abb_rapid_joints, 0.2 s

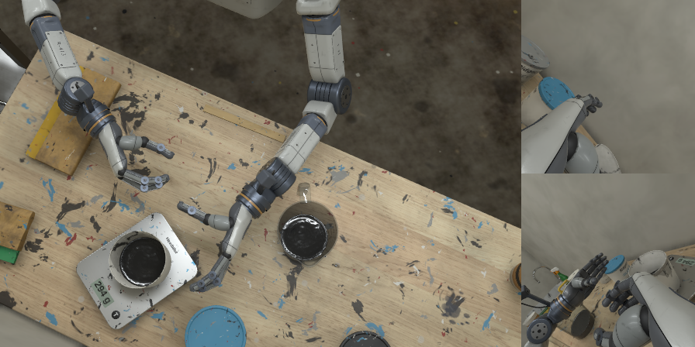R joints 70 37 -77 89 -50 21 -156, 504 68 169, -26 93 -24, 96 27 0, 31, tips 15 23 124, 21 70 125, 4 70 125, -13 71 122, -28 72 109. L joints 28 25 -7 92 51 -29 72, 630 176 188, 57 -82 2, -82 -57 3, 96, tips 15 30 113, 22 -123 113, 4 -123 114, -13 -124 110, -29 -119 90. Torso joints 557. Camera 664 357 1269, -20 -10 -97, -42 91 -1
T_ROB_R: MoveAbsJ [70.2,37.3,-76.9,89.4,-49.6,21.1,-156.3], vmax, fine, tool0;
T_ROB_R: g_MoveTo 31.4;
T_ROB_R: Set_thumb [14.6,23.1,124.1];
T_ROB_R: Set_index [20.9,69.5,125.0];
T_ROB_R: Set_middle [3.8,69.6,125.1];
T_ROB_R: Set_ring [-12.8,70.8,121.8];
T_ROB_R: Set_little [-27.5,72.3,109.4];
T_ROB_L: MoveAbsJ [28.4,25.4,-6.7,91.8,51.0,-29.1,72.5], vmax, fine, tool0;
T_ROB_L: g_MoveTo 96.0;
T_ROB_L: Set_thumb [15.3,29.8,112.6];
T_ROB_L: Set_index [21.5,-123.0,112.8];
T_ROB_L: Set_middle [3.8,-123.2,114.1];
T_ROB_L: Set_ring [-12.9,-123.6,110.5];
T_ROB_L: Set_little [-28.7,-119.1,90.4];
Set_torso [556.8];

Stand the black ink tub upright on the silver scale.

Stop;
